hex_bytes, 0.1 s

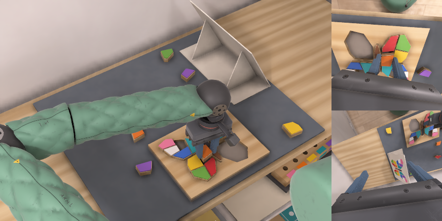R 352 662 1016, 0 100 0, -89 0 -47, 110. L 108 1028 767, -1 100 0, -91 -1 -41, 32. Camera 1092, 0 75 66, 100 0 0

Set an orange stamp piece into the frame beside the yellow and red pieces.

800800800800800800000804803817800800800BE6
